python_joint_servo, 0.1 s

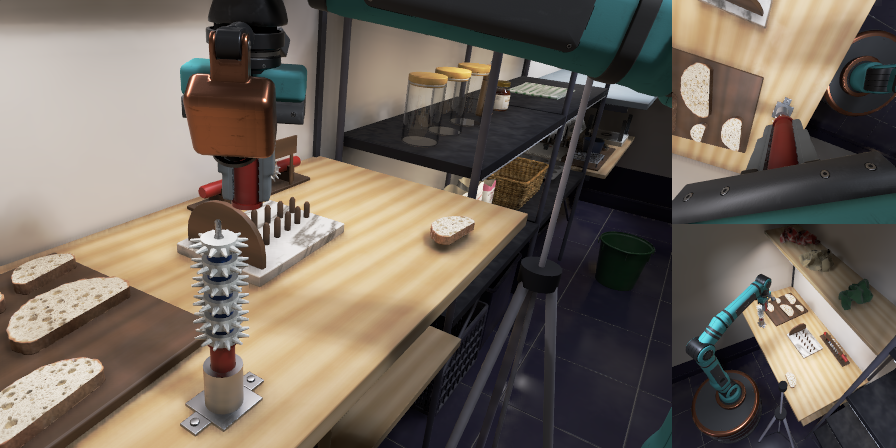R joints -15 -7 88 -1 98 -100, 557 130 236, 1 -1 -100, -91 -41 0, 25. Base. Camera 287 556 430, 34 -84 -42, -92 -40 6
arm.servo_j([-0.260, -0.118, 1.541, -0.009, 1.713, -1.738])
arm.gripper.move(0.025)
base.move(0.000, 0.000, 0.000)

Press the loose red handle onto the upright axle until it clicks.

arm.servo_j([-0.342, -0.095, 1.483, 0.000, 1.750, -1.551])
arm.gripper.move(0.000)
